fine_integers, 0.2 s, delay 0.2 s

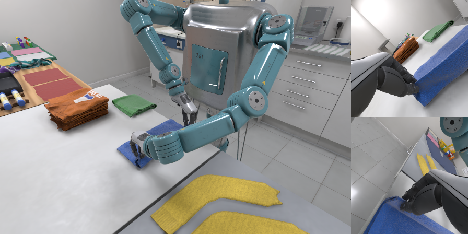R 322 79 883, 0 0 -100, 8 100 0, 1, tips 14 36 125, 22 52 126, 4 51 126. L 566 83 883, 0 -37 -93, -2 93 -37, 0, tips 16 -36 126, 21 -52 126, 4 -50 126. Base. Camera 826 552 1364, -57 -62 -54, -74 68 0
32187,7923,88280,-1320,-31343,-9,115,1435,3558,12544,2159,5211,12620,377,5137,12573,56561,8281,88295,-298,30830,-5958,0,1586,-3603,12594,2147,-5163,12592,372,-5018,12611,0,0,0

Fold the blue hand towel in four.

32121,10444,86207,-1310,-31364,-44,0,1668,5111,12069,2026,4278,12290,415,4793,12389,56492,10742,86199,-327,30733,-6688,0,1648,-5404,12017,2035,-4249,12187,422,-4568,12384,-15,-3,0
